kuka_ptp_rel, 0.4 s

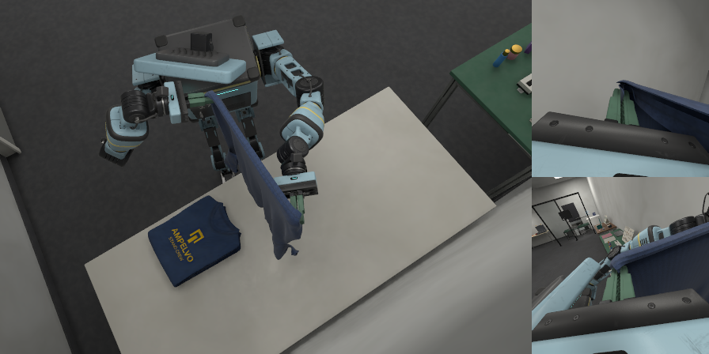R joints 126 26 -39 89 122 -70 -2, 371 -17 725, 0 97 -24, 100 0 -1, 3. L joints 136 15 -90 47 -138 25 46, 782 124 715, 96 -21 17, -18 -97 -17, 3. Torso joints 464. Base. Camera 997 30 1623, -36 5 -93, 26 96 -5

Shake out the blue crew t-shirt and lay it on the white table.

R: PTP_REL {A1 -1.32, A2 -1.16, A3 -1.09, A4 1.85, A5 -1.46, A6 1.33, A7 0.24}
R: GRIP(0.0)
L: PTP_REL {A1 -0.93, A2 3.34, A3 0.67, A4 4.00, A5 0.42, A6 1.16, A7 1.06}
L: GRIP(0.0)
